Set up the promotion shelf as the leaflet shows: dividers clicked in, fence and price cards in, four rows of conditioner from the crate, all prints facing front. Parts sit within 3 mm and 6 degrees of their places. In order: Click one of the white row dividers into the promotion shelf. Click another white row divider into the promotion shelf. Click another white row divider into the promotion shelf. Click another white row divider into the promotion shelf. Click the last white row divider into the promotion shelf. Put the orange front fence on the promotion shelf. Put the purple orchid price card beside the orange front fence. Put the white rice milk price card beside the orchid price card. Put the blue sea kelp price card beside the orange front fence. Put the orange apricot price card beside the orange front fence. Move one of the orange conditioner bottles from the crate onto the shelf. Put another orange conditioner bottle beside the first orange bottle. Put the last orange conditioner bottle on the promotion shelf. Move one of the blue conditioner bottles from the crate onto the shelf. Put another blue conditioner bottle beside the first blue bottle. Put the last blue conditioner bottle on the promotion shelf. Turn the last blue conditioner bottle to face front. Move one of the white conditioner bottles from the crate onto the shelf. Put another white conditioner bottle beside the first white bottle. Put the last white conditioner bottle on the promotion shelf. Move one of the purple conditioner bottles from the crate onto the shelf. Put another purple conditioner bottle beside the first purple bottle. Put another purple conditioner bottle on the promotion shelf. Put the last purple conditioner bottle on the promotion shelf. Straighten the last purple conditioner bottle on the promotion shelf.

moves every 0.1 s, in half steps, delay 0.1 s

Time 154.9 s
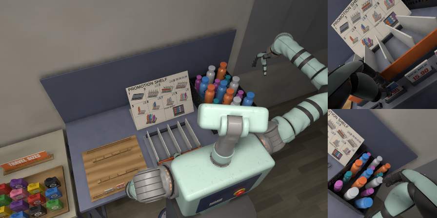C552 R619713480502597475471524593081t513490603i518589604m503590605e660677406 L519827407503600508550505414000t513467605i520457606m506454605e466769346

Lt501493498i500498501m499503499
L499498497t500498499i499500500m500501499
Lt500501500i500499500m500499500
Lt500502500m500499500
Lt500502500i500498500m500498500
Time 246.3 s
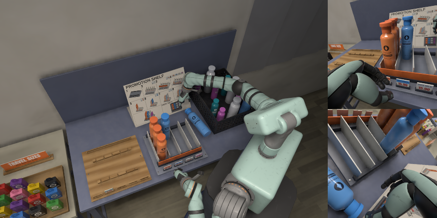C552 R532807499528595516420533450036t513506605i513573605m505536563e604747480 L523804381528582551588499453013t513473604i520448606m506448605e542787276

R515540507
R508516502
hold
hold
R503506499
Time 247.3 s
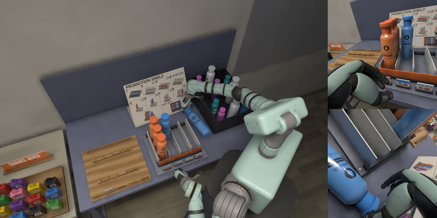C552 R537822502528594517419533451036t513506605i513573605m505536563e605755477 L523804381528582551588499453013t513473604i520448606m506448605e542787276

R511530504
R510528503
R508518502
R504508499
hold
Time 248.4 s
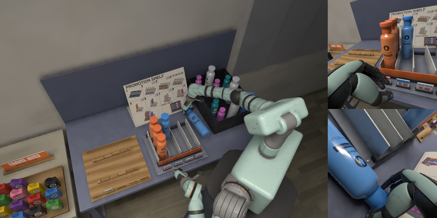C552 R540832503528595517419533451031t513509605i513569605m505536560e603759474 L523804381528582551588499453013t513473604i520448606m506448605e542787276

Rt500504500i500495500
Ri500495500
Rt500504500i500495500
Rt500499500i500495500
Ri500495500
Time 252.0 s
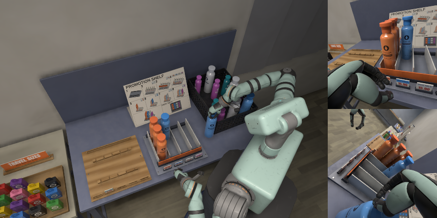C552 R569785456503600501402503479000t514530602i514545603m506538554e659725480 L523804381528582551588499453013t513473604i520448606m506448605e542787276

Rt499504501i500497501
Rt499506500i500495500
Rt499505500i500494500
Rt500506500i501494499
Rt500505500
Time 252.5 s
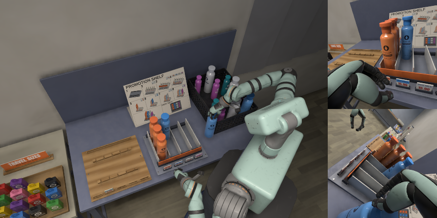C552 R569785456502600501402502479000t513530605i514546606m506536562e660725480 L523804381528582551588499453013t513473604i520448606m506448605e542787276

R502496492t499505500
R503494484499500502500t500504498i501495498
R505492478t500505498i501494498m500500498
R506492475499500502500m500500497
R504494480499500502500
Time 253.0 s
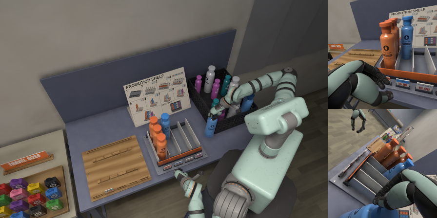C552 R570784453501600500402501479000t513534605i514543605m506536562e660724479 L523804381528582551588499453013t513473604i520448606m506448605e542787276

Rm500500497
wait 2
Ri500496499
Ri501496499
R501498498
hold
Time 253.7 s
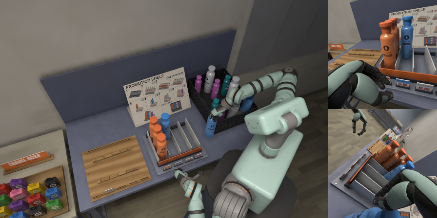C552 R570784451500600500402500479000t513534605i514542605m506537558e660724479 L523804381528582551588499453013t513473604i520448606m506448605e542787276

Rt500504498
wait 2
Rt500504499i500497499
R500490500e500490500 L501490498e515498505
R500476500t500504499e500474500 L501476498e533492509
R501460498e501458498 L501460498e538478512
R501448496e501450498 L501450498e536470514
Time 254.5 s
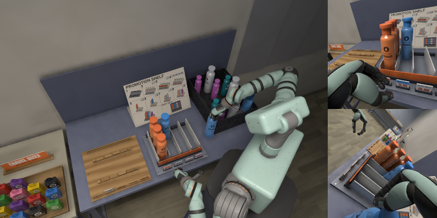C552 R570782451500600500402500479000t513533604i514542605m506537558e660722479 L523802381528582551588499453013t513473604i520448606m506448605e545786277

R501446498502500501500e501448498 L499446497e531468514
R498452499e501454498 L501452498e525466512
R498458499e501458498 L500460500e521464507
R498460499e500458500 L500462500e519464506
R501462498e500460500 L498460499e520466509
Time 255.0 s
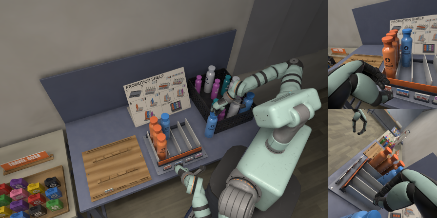C552 R570768451500600501402500479000t513533604i514542605m506537558e660708479 L523789381528582551588499453013t513473604i520448606m506448605e553777281

R501466498t500503498i501498499e500464500 L499466497e523466507
R499476497e498474499 L501478498e524468504
Le518484504
hold
R500498500498500499500
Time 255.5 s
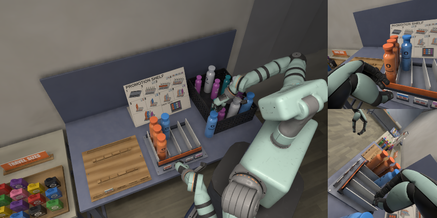C552 R570761451500600501402500479000t512532604i515540605m506537558e660700479 L523782381528582551588499453013t513473604i520448606m506448605e558769282

hold
R499496497
Rt500504499i500502500
Rt500496501i499508502m499499506
Rt500482503i500526504m499506527
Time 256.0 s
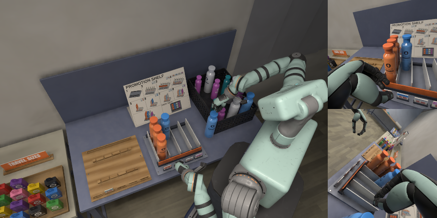C552 R570761451500600500402500479000t512531604i515540605m506537558e660700479 L523782381528582551588499453013t513473604i520448606m506448605e558769282

Rt499467501i502542501m499527543
Rt500461498i504540499m501549541
Ri502530495m503543523
Ri502516496m500527506
Ri502510497m500515499
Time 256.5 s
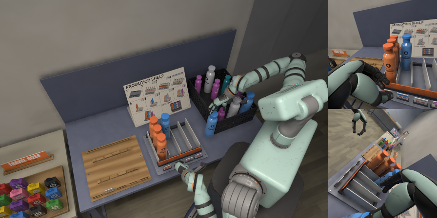C552 R570761451500600500402500479071t512495605i518581607m506575606e660700479 L523782381528582551588499453013t513473604i520448606m506448605e558769282

hold
R499498502t500503501i502497501m500495500
R501506509502504501500t500509501i501489501m500488500
R501514517500508500500t500511501
R502524528500514500500t500511501i500490500m500496500
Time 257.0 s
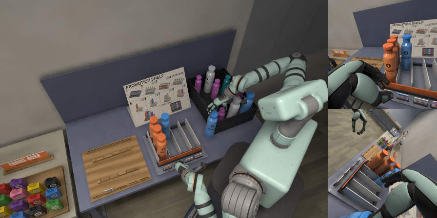C552 R570762452500600500402500480079t512492604i520585606m506581605e660700479 L523782381528582551588499453013t513473604i520448606m506448605e558769282

R503532537500520500500t500505500i500497500m500496500
R503536537500520500500t500505500i500496500
R501532530502518501500t500504500i500496500
R500520519503512499500t500502500i500500499
R499508508501508498500t501508500i500497500m500495499
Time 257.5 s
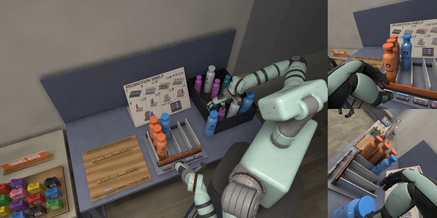C552 R571772461500600500400500496058t512503605i520574606m506574605e662705478 L523782381528582551588499453013t513473604i520448606m506448605e558769282

Rt501500500i500501500m500499500
Rt500508500i500495500m500496500
Rt500498500i500499500m500502500
hold
R501500498t500497500i500502500
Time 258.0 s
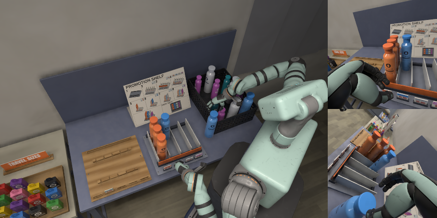C552 R571773462500600500400500500049t513509605i520571605m505570605e662706478 L523782381528582551588499453013t513473604i520448606m506448605e558769282

R501508498i500501500m500501500
R499518497
R499528497
R501532498
R500528500
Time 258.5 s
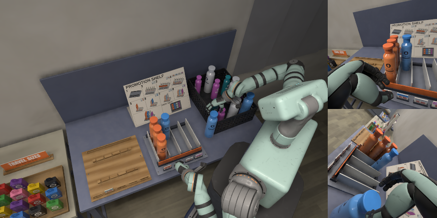C552 R571779462500600500400500499054t513506605i520573605m506573605e662710477 L523782381528582551588499453013t513473604i520448606m506448605e558769282

R498520499
R499508497
R501500498
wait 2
Rt500504500i500496500m500496500
Ri500495500m500495500
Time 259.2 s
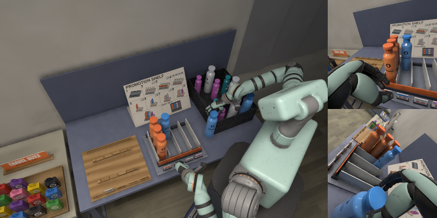C552 R571783462500600500400500500054t513506605i520573605m506573605e661714477 L523782381528582551588499453013t513473604i520448606m506448605e558769282

Rt500504500i500495500m500495500
Rt500504500i500495500m500495500
Rt500504500i500495500m500495500
Rt500504500i500495500m500495500
Rt500501500i500499500m500499500
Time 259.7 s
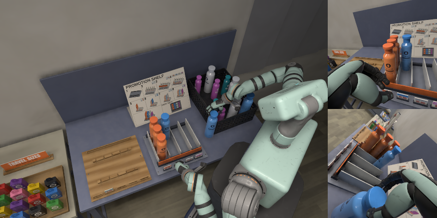C552 R571783462500600500400500499042t513511605i520565605m506566605e661714477 L523782381528582551588499453013t513473604i520448606m506448605e558769282

Rt500509499i500497499m500497499
Rt501517497i499493499m500494498
Rt501521496i499490499m500491498
R497492497i499490499
R489480494501498503500t501521495i499488498m499488497
R476460490501496503500
R457432484500492500500
R438408478500490500500m500489497
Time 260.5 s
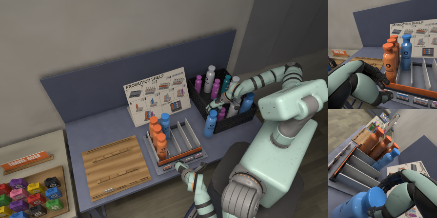C552 R568779462499600501400499498038t513514604i520564605m505565605e660713478 L523782382528582551588499453013t513473604i520448606m506448605e558769282

R419398472500486500500
R404406467500484500500
R392430463500484500500
R386462461499484502500
R385494461499482502500
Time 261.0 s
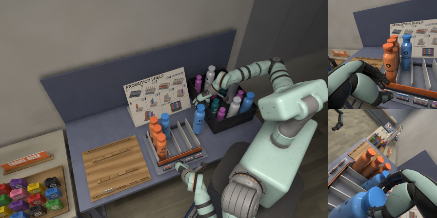C552 R545757454500600501401500485038t513513604i520564605m505564605e636712484 L523782381528582551588499453013t513473604i520448606m506448605e558769283

R388514462499482502500
R397518462499484502500
R408514466501486503500
R425504472501488503500
R444498480501492503500
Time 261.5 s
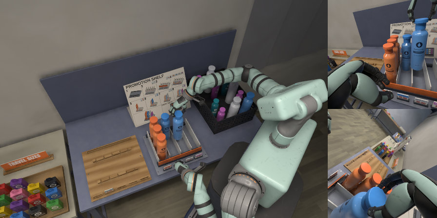C552 R515760444501600500405501469038t513513604i520564605m505564605e604720479 L523782382528582551588499453013t513473604i520448606m506448605e558769282

R463496486501494503500
R480496491
R494496498
hold
hold
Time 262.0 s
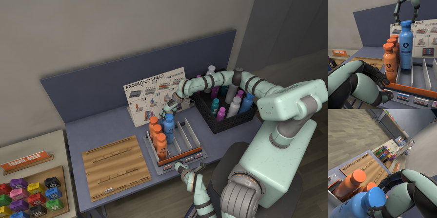C552 R505760441500600500407500464038t513513604i520564605m505564605e595721475 L523782381528582551588499453013t513473604i520448606m506448605e558769282

hold
hold
hold
hold
hold
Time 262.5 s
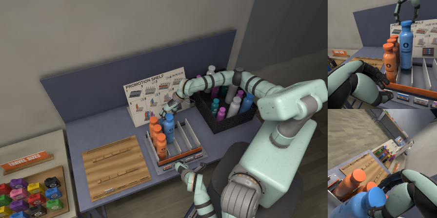C552 R505760441500600500407500464038t513513604i520564605m505564605e595721475 L523782381528582551588499453013t513473604i520448606m506448605e558769282

R503496499
R503500499500502500500
R502514501500504500500
R501528503500504500500
R502542501500504500500
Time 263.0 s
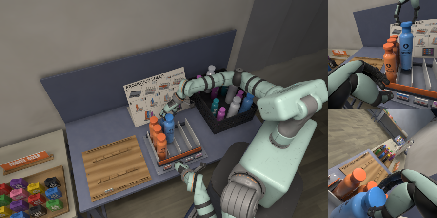C552 R505762441500600500406500465038t513513604i520564605m505564605e595722475 L523782381528582551588499453013t513473604i520448606m506448605e558769282

R502548501500504500500
R501546503500504500500
R502542501
R503532499
R503518499
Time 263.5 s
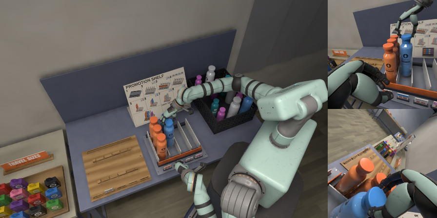C552 R504776442500600500405500468038t513513604i520564605m505564605e596730472 L523782381528582551588499453013t513473604i520448606m506448605e558769282

R503510499
R503502499
R503500499
Rt503521496i498488498
hold
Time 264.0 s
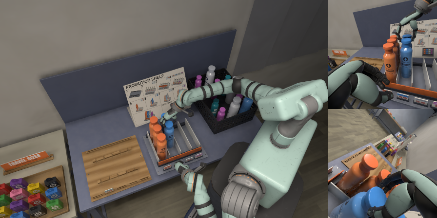C552 R505779442500600500405500468038t513513604i520564605m505564605e596731471 L523782381528582551588499453013t513473604i520448606m506448605e558769282

hold
R501492498
R501486498
hold
R501490498
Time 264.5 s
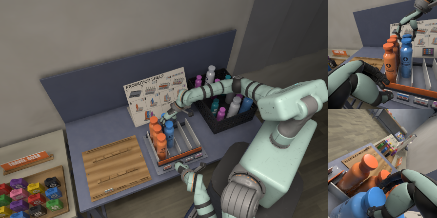C552 R504779442500600500405500468038t514513605i520564606m505564605e596731471 L523782381528582551588499453013t513473604i520448606m506448605e558769282

R501494498
R501498498
R503502499t500522495
R503502499
R503500499
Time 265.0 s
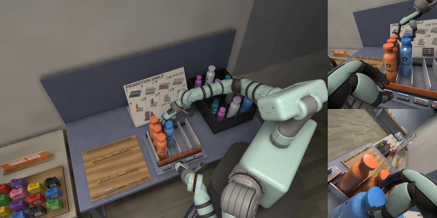C552 R504779442500600500405500468038t514513605i520564606m505564605e596731471 L523782381528582551588499453013t513473604i520448606m506448605e558769282

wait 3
R501502498t500516497i499492498m501493498
Rt500506500i500497500m500497500
Rt500499500i500501500m500501500
Ri500502500
Rt500499500i500503500m500502500
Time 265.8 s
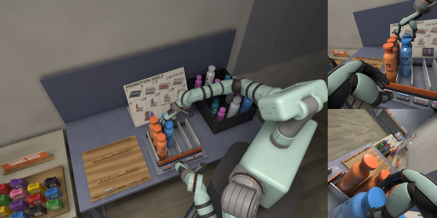C552 R504780442500600500405500469041t513510605i520564606m505564605e596732471 L523782381528582551588499453013t513473604i520448606m506448605e558769282

Rt500499500i500503500m500503500
Rt500496500i500506500m500506500
Rt500494500i500507500m500507500
Ri500505500
Rt500498500
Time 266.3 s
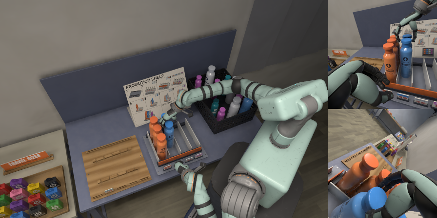C552 R504780442500600500405500468051t513507605i520570605m505570605e596732471 L523782381528582551588499453013t513473604i520448606m506448605e558769282

R503494499t500501500
R503484499
R502474501
R506464500
R516458503
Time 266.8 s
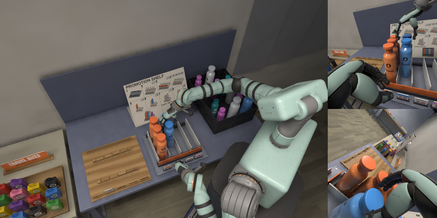C552 R504777442500600500405500468054t513505605i520572605m505573605e596730471 L523782381528582551588499453013t513473604i520448606m506448605e558769282

R534468513500504500500
R552484521500512500500
R576494531500524500500
R594498541500536500500e594500526
R605498545498548499500e605500519
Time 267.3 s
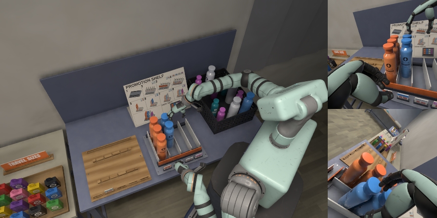C552 R518771448499600501402500482054t513506605i520572605m505573605e608727478 L523782381528582551588499453013t513473604i520448606m506448605e558769282

R611498546498556499500e610498512
R611498546501562498500e604486509
R611500546501564498500e599484500
R611498546501564498500e596476495
R611498546501564498500
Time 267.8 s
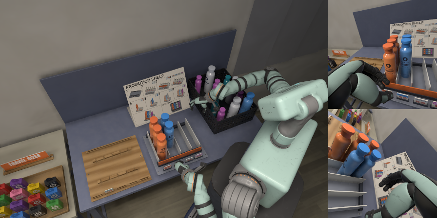C552 R546771460499600500405499532054t513506605i520572605m505573605e637725481 L523782381528582551588499453013t513473604i520448606m506448605e558769282

R610498548501564498500
R610500548501566498500
R610500548501566498500
R610498548501566498500
R610498548501566498500
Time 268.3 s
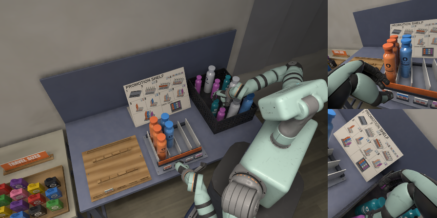C552 R580771475499600500446500584054t513506605i520572605m505573605e661712477 L523782381528582551588499453013t513473604i520448606m506448605e558769282

R610498548501566498500
R610498548501564498500
R610498548501564496500
R609496548501566496500
R605496546501566498500
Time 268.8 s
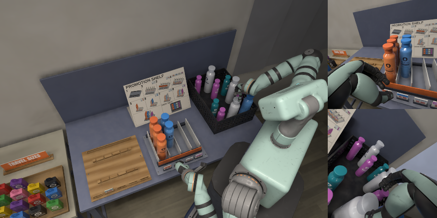C552 R610771488499600500505500600054t513506605i520572605m505573605e671689472 L523782381528582551588499453013t513473604i520448606m506448605e558769282

R590498540499566497500
R572496532499562497500
R550496522501552498500
R529498514501542498500
R513498506501530498500
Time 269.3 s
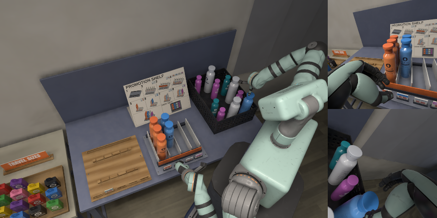C552 R630771497500600500557500582054t513506605i520572605m505573605e669676469 L523782381528582551588499453013t513473604i520448606m506448605e558769282

R504498501501518498500
R501498498501508498500
hold
R499496497500500500500
hold
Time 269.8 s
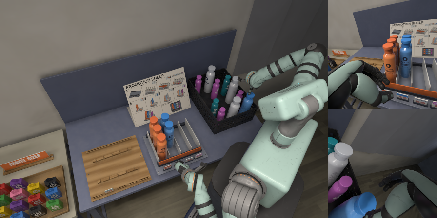C552 R631772498500600500566500575054t513506605i520572605m505573605e670679470 L523782381528582551588499453013t513473604i520448606m506448605e558769282

hold
hold
hold
R496496499
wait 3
R497506497
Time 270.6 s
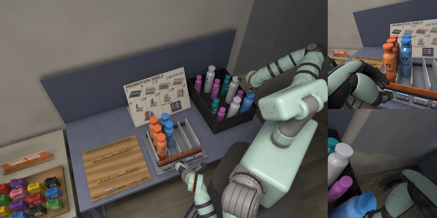C552 R631771498500600500566500575054t513506605i520572605m505573605e670679470 L523782381528582551588499453013t513473604i520448606m506448605e558769282

R497516497
R499524497
R501532498e519554500
R501530498e518558497
R501524498
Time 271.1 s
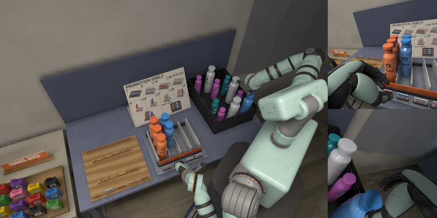C552 R631777498500600500566500575054t513506605i520572605m505573605e672688471 L523782381528582551588499453013t513473604i520448606m506448605e558769282

R497512497
hold
hold
hold
Rt500502500i500498500m500497500
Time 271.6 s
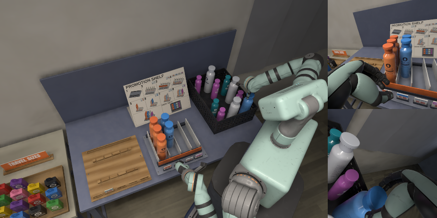C552 R631781498500600500566500575054t513506605i520572605m505573605e674694471 L523782381528582551588499453013t513473604i520448606m506448605e558769282

Rt500504500i500496500m500495500
Ri500496500
Rt499504500i500495500m500495500
Rt499504500i500495500m500498500
R499496497t500504500i500495500m500501500
